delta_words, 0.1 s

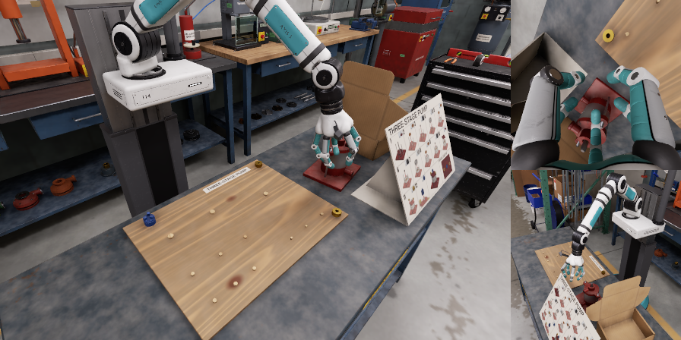R 256 453 697, 27 96 -11, -47 23 85, 65, tips 0 -40 147, 39 -12 147, 24 33 146, -24 33 147, -39 -13 147. Base. Camera 609, 1 59 81, 100 -1 0

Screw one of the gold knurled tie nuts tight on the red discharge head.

R left 12 down 26 near 43 tipnear 5 ccw 4 tipright 5 close 1t500500500i500500500m500500500r500500500l500500500 B500500500
